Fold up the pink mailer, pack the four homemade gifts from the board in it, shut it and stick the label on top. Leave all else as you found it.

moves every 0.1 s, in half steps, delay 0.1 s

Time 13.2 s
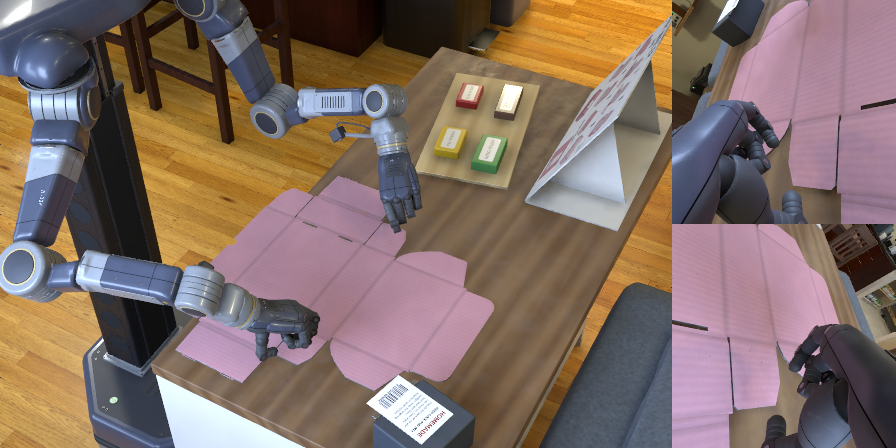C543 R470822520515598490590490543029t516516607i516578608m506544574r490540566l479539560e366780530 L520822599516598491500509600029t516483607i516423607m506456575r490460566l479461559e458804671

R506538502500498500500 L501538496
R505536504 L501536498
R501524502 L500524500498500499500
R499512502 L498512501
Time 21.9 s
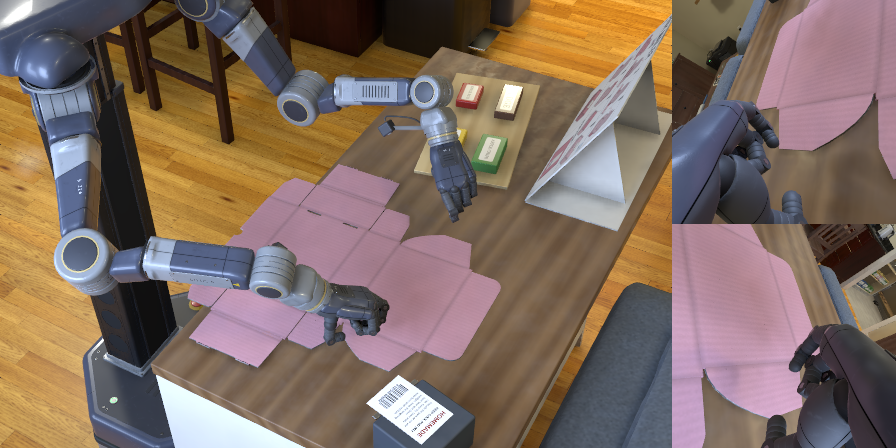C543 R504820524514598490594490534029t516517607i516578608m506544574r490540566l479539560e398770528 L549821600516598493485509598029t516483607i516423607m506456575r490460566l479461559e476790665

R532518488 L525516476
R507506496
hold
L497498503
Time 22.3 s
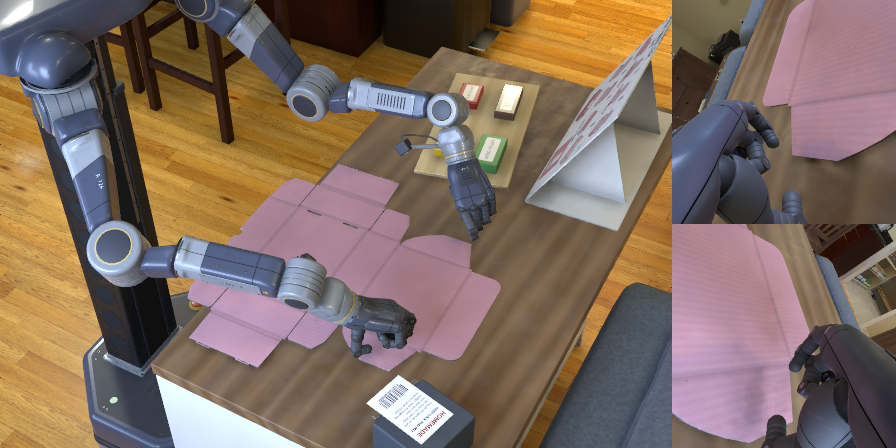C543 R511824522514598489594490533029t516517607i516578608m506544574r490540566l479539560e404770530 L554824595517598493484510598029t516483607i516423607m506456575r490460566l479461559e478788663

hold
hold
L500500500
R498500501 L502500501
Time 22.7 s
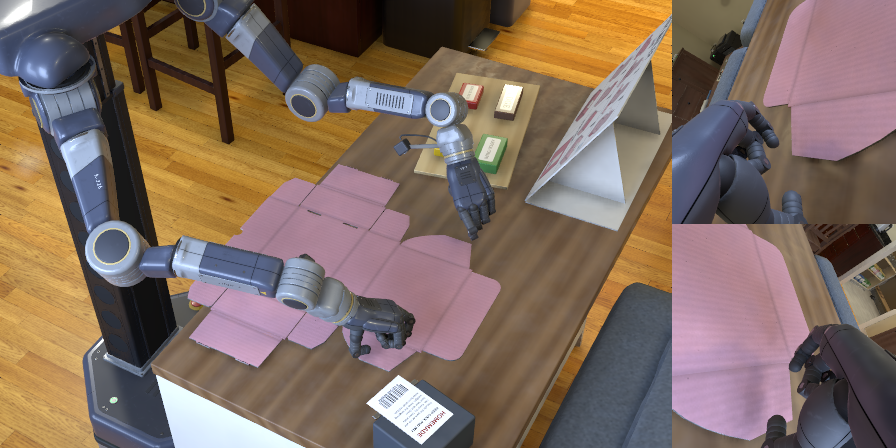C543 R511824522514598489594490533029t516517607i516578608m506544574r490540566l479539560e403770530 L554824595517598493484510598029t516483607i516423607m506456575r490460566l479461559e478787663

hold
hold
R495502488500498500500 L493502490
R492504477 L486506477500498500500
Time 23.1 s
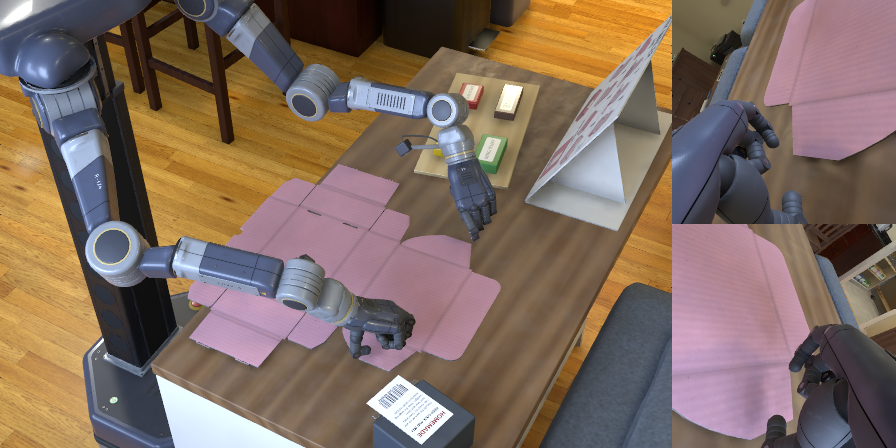C543 R510824521514598489594490533029t516517607i516578608m506544574r490540566l479539560e403770530 L555824595517598492484510598029t516483607i516423607m506456575r490459566l479461559e479787663

R492508475500498500500 L484510475
R493510479 L487512480500498500500
R496518491 L489520487
R499524502 L493524496
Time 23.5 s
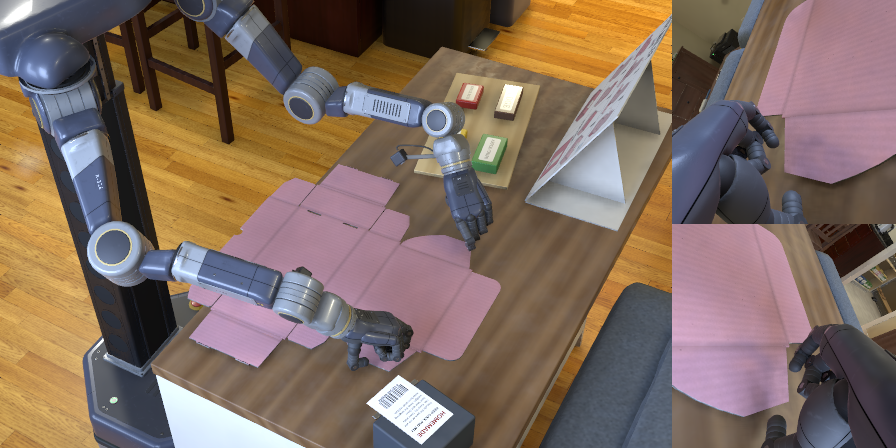C543 R509827516514598489593490534029t516517607i516578608m506544574r490540566l479539560e405771531 L552827589517598493483510598029t516483607i516423607m506456575r490460566l479461559e477788660

R500516506 L496516501
R500502506 L496504499
R504502509 L495504495
R507502512 L493504490
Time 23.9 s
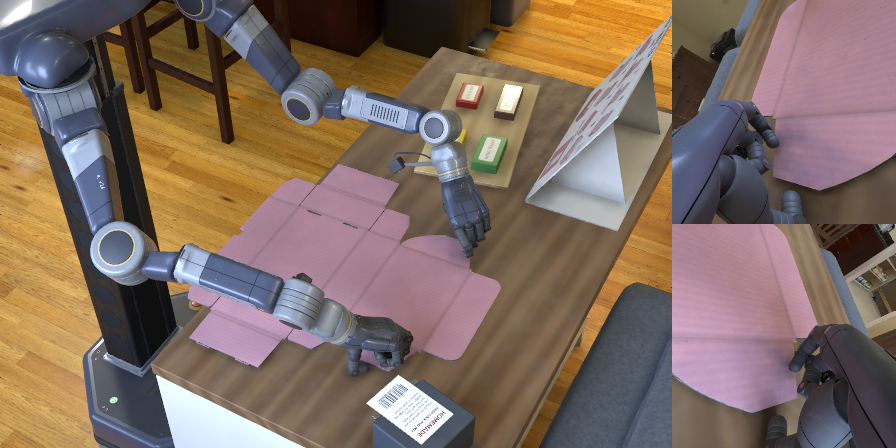C543 R510829516514598489593490534029t515517607i516578608m506544574r490540566l479539560e405772532 L551829589517598493482510598029t516483607i516423607m506456575r490460566l479461559e477788660

R506502514 L489504487
R506502514t501499500e506496500 L489504489
R503502511 Lt501501500
Rt503500500 L495504496
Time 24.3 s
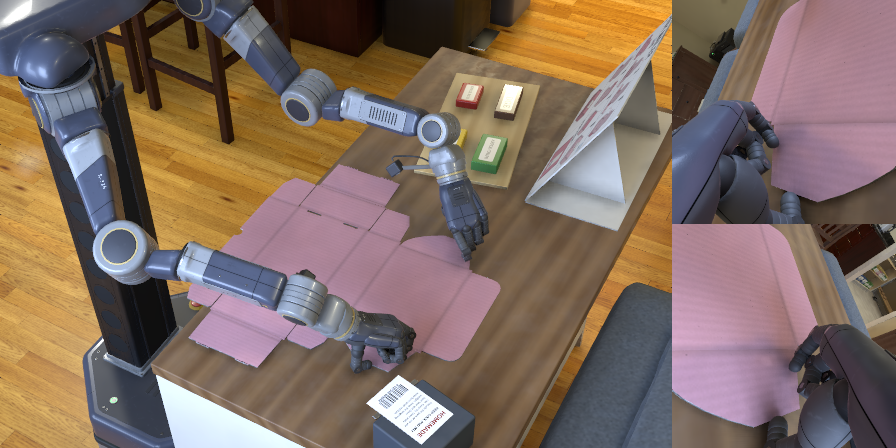C543 R511829518514598488594491534030t514516607i516578608m506544574r490540566l479539560e406772532 L550829587517598493482510598029t514484607i516423607m506456575r490460566l479461559e476788659

L495504496t503500500
Rt504501499 Lt504499500
R502502509501498498500t505501499
R500498508507498491500 L494500498491500502500
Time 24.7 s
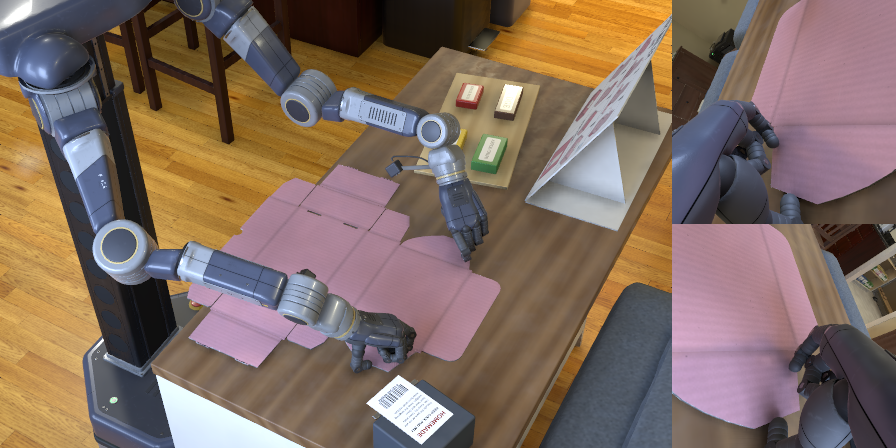C543 R511829518514598488593491535030t514516607i516578608m506544574r490540566l479539560e406771532 L550829586517598493483510598030t514485607i516423607m506456575r490459566l479461559e476788659

R500494508513500485500t505501499 L494496498482500503500t505499499
R502492509515498483500 L494494498478502504500t505498499
R501490511515498483500t505501499 L494492498476502504500
R501490513515498483500 L493492496476502504500t505498499
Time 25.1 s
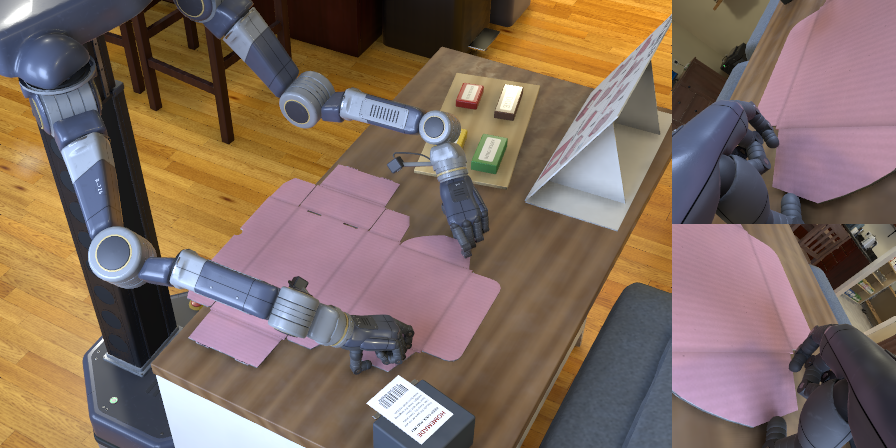C543 R511828518525597498591477534030t515516607i516578608m506544574r490540566l479539560e403776533 L550828586515597479483523596030t514485607i516423607m506456575r490460566l479461559e475791661

R501490513513498483500 L493492496478502504500
R503492513510500488500t505502499 L493494496486500504500t506497498
R503494513 L491496493
hold
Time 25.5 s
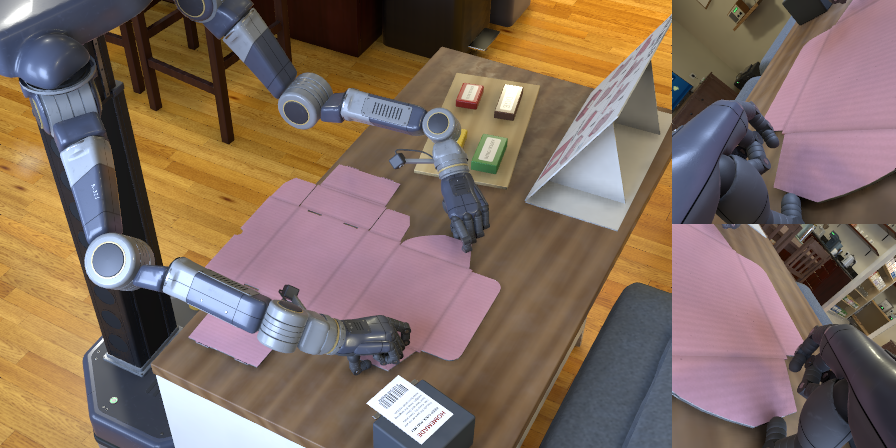C543 R511827518533594504589468533030t515516607i516578608m506544574r490540566l479539560e401779534 L550827586513595470483532593030t515484607i516423607m506456575r490460566l479461559e474791662

Lt506497498
Rt505503498 L491496493496500501500
R504488516505498495500 L490490493491502504500
R504482516510498493500t506503498 L490484493488502505500t506497498
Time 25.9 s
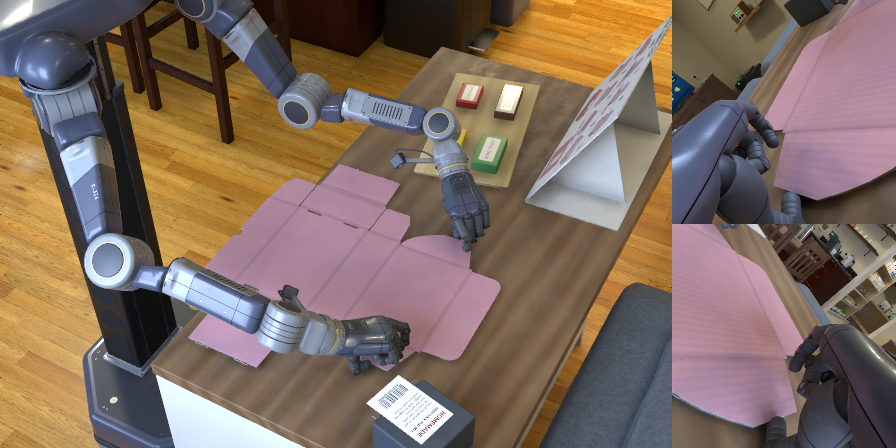C543 R511826518533594505588467533030t515516607i516578608m506544574r490540566l479539560e401779534 L550827586513594468484534593029t515484607i516423607m506456575r490460566l479461559e474792662

R504486516510498494500 L490486491491502504500
Lt507497498
hold
hold
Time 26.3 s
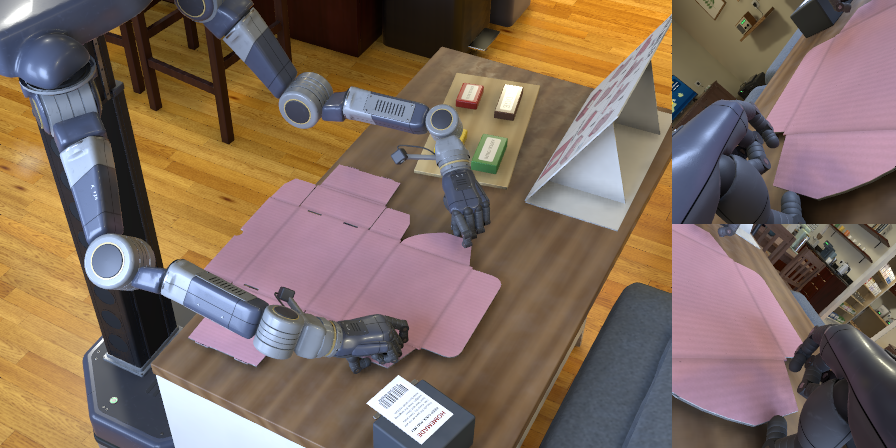C543 R511825518536593509587463533029t515517607i516578608m506544574r490540566l479539560e401779535 L550825586511593464484537591029t516483607i516423607m506456575r490460566l479461559e474791662

hold
R509478521 L487480488
R513460528 L483462481t505499498
R515456535t505501499 L479458471
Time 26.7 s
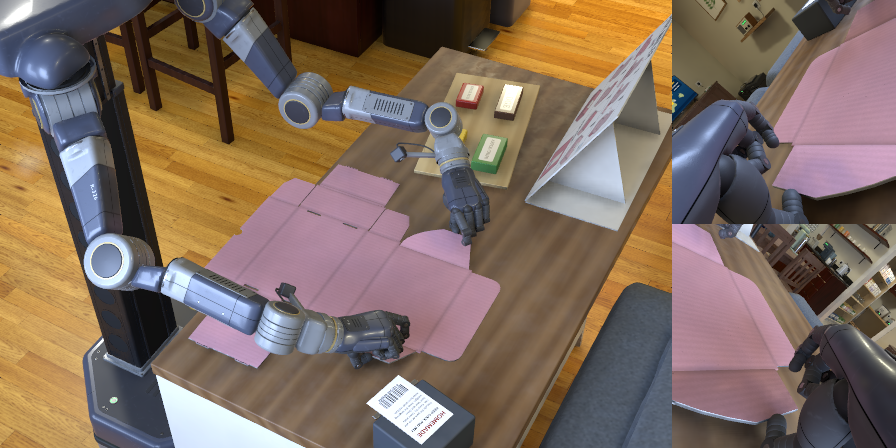C543 R511822519536593509587463533028t516517606i516578608m506544574r490540566l479539560e401779534 L550822585511593464484538591028t517482606i516423607m506456575r490459566l479461559e474791662

R516468533500500500500e504488495 L479470471t505500499
R502500509496502501500t505499499e499494496 L493502496505498497500
R485528479489504501500 L513526527508494492500t501503500
R479536469489504501500t501498500 L519536536507494491500
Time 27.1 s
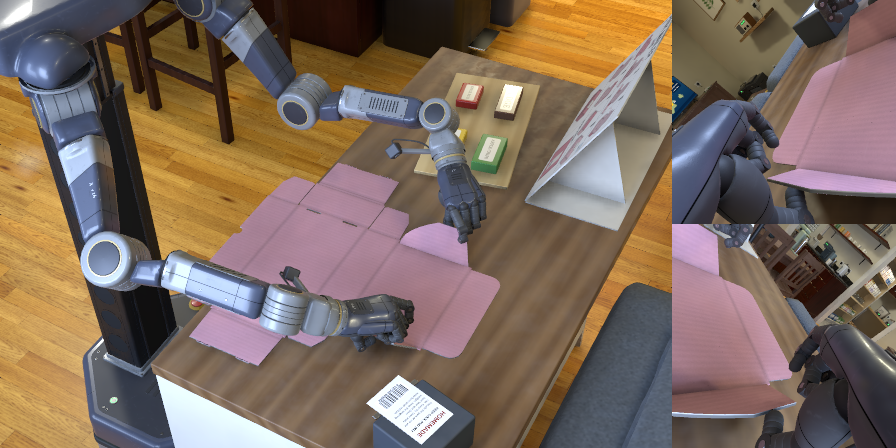C543 R512820520535593505588465533027t521518606i516578608m506544574r490540566l479539560e400778533 L549820584513593467484535592027t521482606i516423607m506456575r490460566l479461559e474792662

R480532474494504500500t499498500 L516532533502498494500t499503500
R488518484t496498501 L509518521t497502500
Rt495499500 Lt495501500
Rt496499500
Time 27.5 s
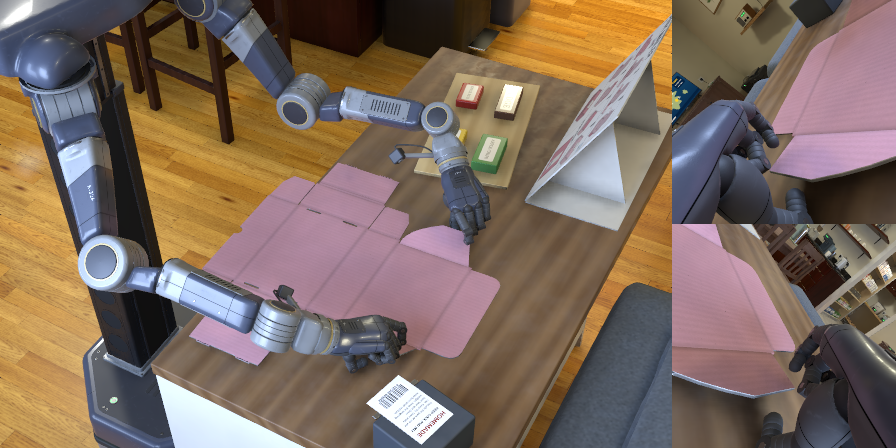C543 R510824516535594503588466533029t518517607i516578608m506544574r490540566l479539560e399779534 L551825589516593468484535592029t518483607i516423607m506456575r490459566l479461559e473793664

R498498501498500499500
hold
hold
hold
R499496504 L498496501
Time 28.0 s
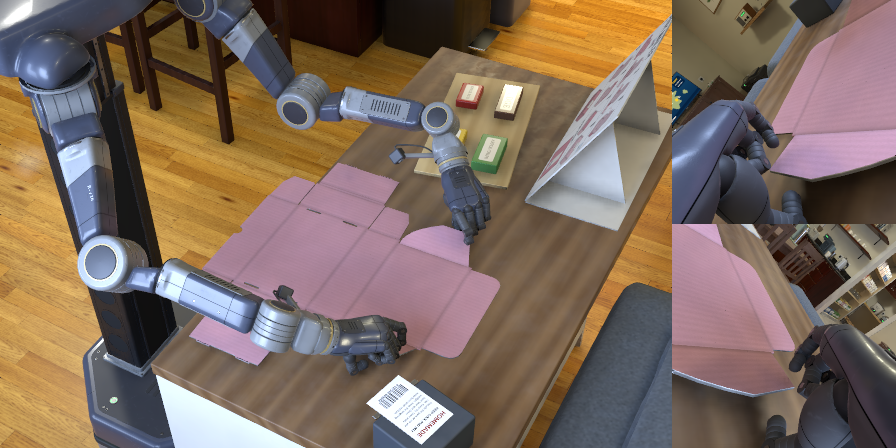C543 R510825516535594502588466533029t516516607i516578608m506544574r490540566l479539560e398780534 L551825589516593468484534592029t516483607i516423607m506456575r490459566l479461559e473793664

R499494504 L496496501
hold
L497498503
hold
hold
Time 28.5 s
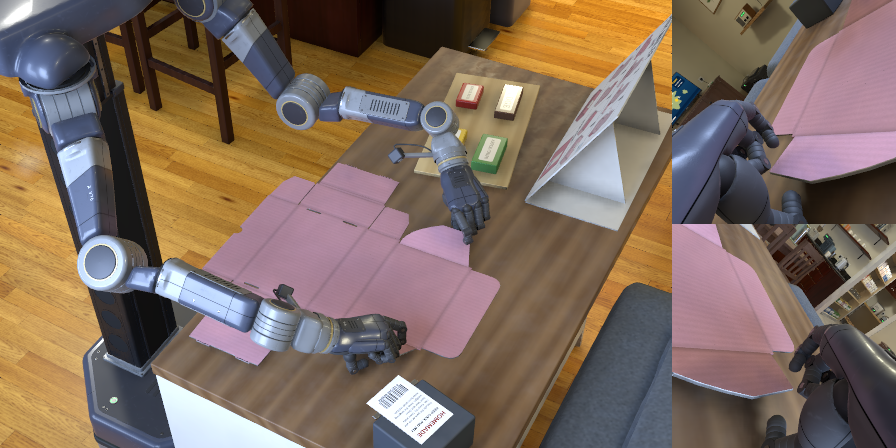C543 R510824516535594502588466533029t516516607i516578608m506544574r490540566l479539560e398779534 L551824589516593468484534592029t516483607i516423607m506456575r490459566l479461559e473793664

R463472506499494504500 L480472534504502499500
R426450511495490509500e437486472 L458450567510506501500
R401462514492490512500e418490475 L441460583513508499500
R390484515492492512500e413504490 L433484589515508498500
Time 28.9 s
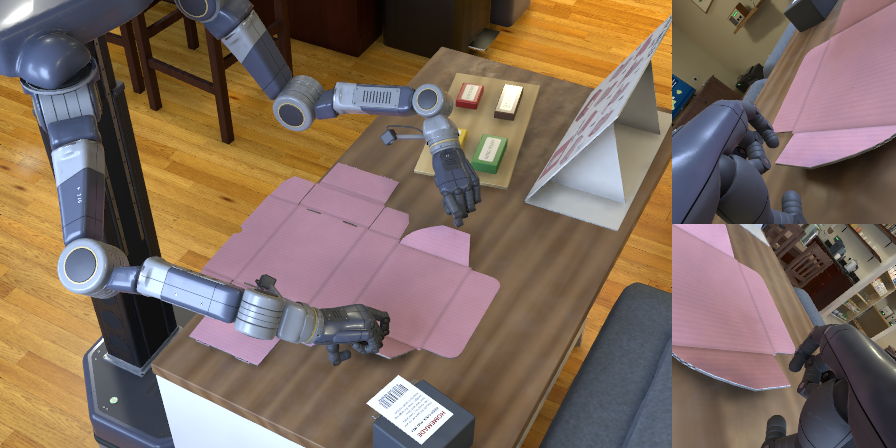C543 R499818517531595501588471538029t516516607i516578608m506544574r490540566l479539560e391778531 L545818598515595472486530594029t516483607i516423607m506456575r490459566l479461559e470796667

R390500515492494512500e415510501 L433500589515506500500
R394504514492494512500e417508508 L435504586515506500500
R398510517493494510500e422510513 L436508582515506500500
R400512518493494510500 L434512579512506501500
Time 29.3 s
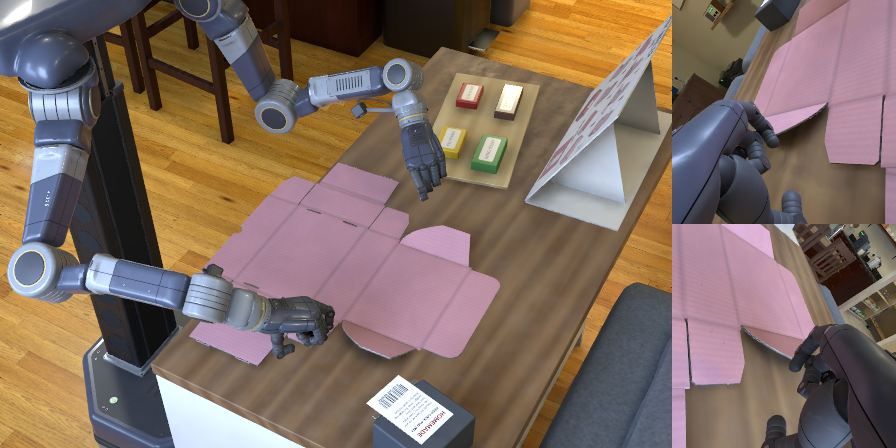C543 R473818520523597495588481544029t516516607i516578608m506544574r490540566l479539560e366781531 L529818620516597483491519598029t516483607i516423607m506456575r490459566l479461559e457806677

R403516519495494509500 L433516575510506501500
R407520520496496507500 L436520573508504500500
R407522520496496507500e433512539 L436522572508504500500
R416520520496496507500e438506537 L442522565508504500500
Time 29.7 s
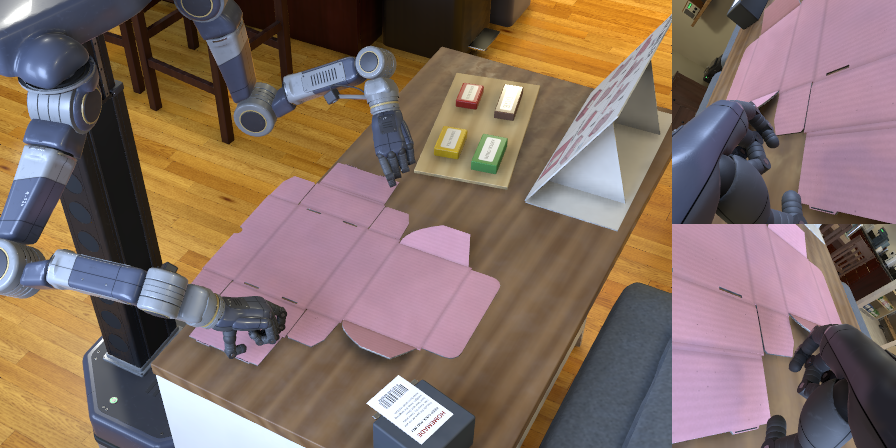C543 R454822523519598492587487547029t516516607i516578608m506544574r490540566l479539560e354784537 L516822634516598488494513599029t516483607i516423607m506456575r490459566l479461559e447810681

R449512513 L464514540
R482504505 L487504515
hold
hold
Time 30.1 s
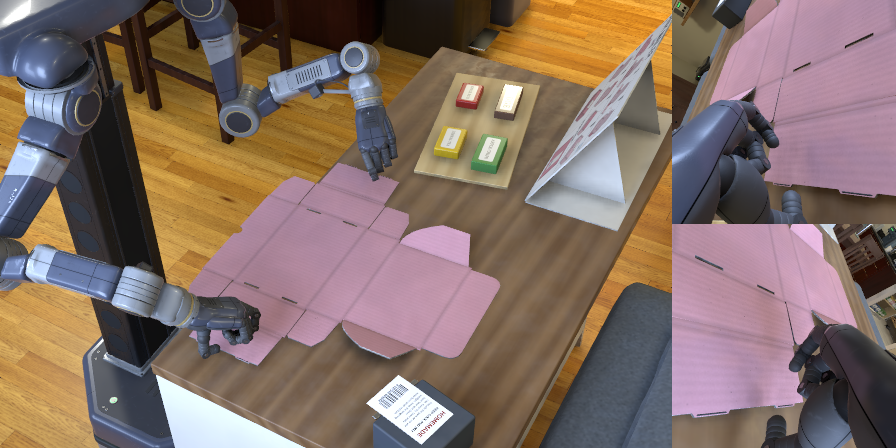C543 R445824525517598491587490548029t516516607i516578608m506544574r490540566l479539560e345785543 L510824641516598491495510599029t516483607i516423607m506456575r490459566l479461559e439812683

hold
hold
hold
R498500501
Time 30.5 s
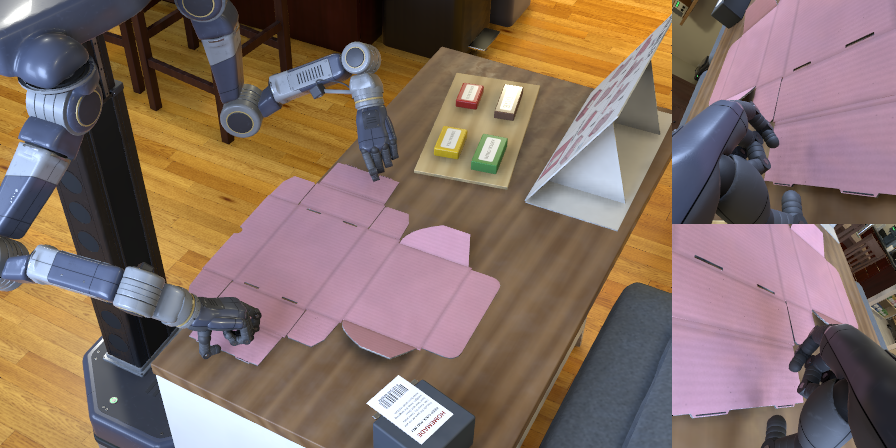C543 R445824525516598491587490548029t516516607i516578608m506544574r490540566l479539560e345785542 L510824641516598491495510599029t516483607i516423607m506456575r490459566l479461559e439812683

hold
hold
R498498501
hold
R497504503 L498506501
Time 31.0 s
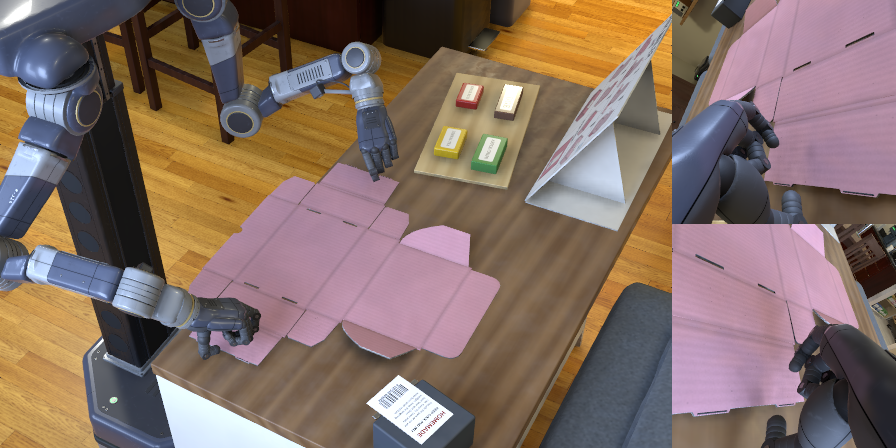C543 R445824525516598491587490548029t516516607i516578608m506544574r490540566l479539560e345785543 L510824641516598491495510599029t516483607i516423607m506456575r490459566l479461559e439812683

R496514505 L493516502
R498520508 L491522504
R498522508 L493524504
R498518506 L498518501
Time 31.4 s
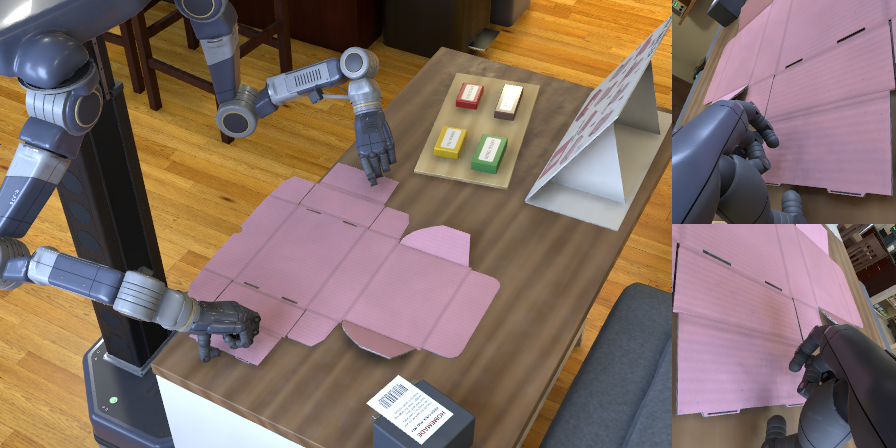C543 R444828526516598491587490548029t516516607i516578608m506544574r490540566l479539560e345787545 L509828641516598491495510599029t516483607i516423607m506456575r490459566l479461559e436812683

L498510499
R502502507 L495504496
R506500510 L494504490500500500500t500501500
R508500515 L493502488
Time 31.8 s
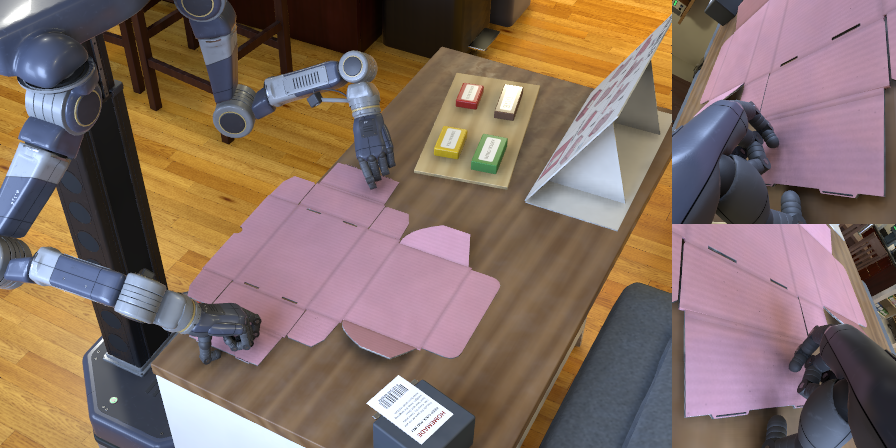C543 R445829527516598491587490548029t516517607i516578608m506544574r490540566l479539560e345788545 L508829640516598491495510599029t515483607i516423607m506456575r490459566l479461559e435812683

R508500517 L491502487
R504500514 L491502489
hold
Rt502501500 Lt503499500
